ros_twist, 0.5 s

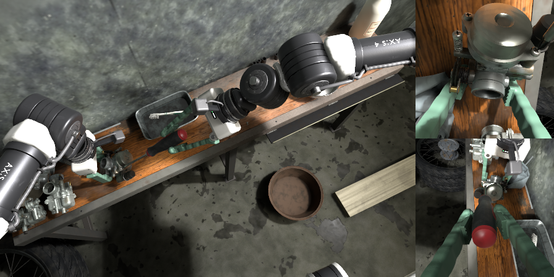R 685 105 192, 17 79 -58, 96 1 30, 26. L 761 315 30, 1 4 -100, -97 22 0, 42. Camera 421 102 805, 35 -11 -93, -42 -91 -5

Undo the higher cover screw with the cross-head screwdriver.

right_twist: {linear: {x: 0.000, y: -0.001, z: 0.000}, angular: {x: 0.29, y: 1.45, z: -1.06}}
right_gripper: {position: 0.000}
left_twist: {linear: {x: 0.000, y: 0.000, z: 0.000}, angular: {x: 0.00, y: 0.00, z: 0.00}}
left_gripper: {position: 0.033}
